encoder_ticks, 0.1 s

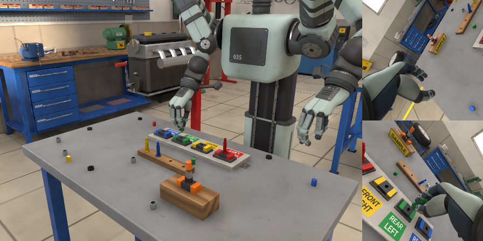R joints 130 -4 43 131 50 27 34, 413 -56 79, 1 0 -100, 100 1 1, 2, tips 13 31 104, 20 47 106, 5 44 105, -8 35 49. L joints 141 3 -50 124 -56 3 -41, 433 350 154, -1 0 -100, -97 26 1, 34, tips 13 -16 104, 20 -62 105, 5 -63 105, -9 -34 55. Torso joints 767. Base. Camera 1074 538 411, -70 -63 -34, -67 74 0
3526,2001,2541,3537,2612,2350,2431,2,13,31,104,20,47,106,5,44,105,-8,35,49,3648,2081,1476,3453,1413,2087,1584,34,13,-16,104,20,-62,105,5,-63,105,-9,-34,55,767,0,0,2048

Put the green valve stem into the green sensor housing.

3502,1985,2528,3536,2617,2373,2454,0,13,36,103,19,44,105,5,42,104,-8,36,49,3648,2080,1477,3453,1413,2087,1584,34,13,-16,104,20,-62,105,5,-63,105,-8,-33,55,767,0,0,2048
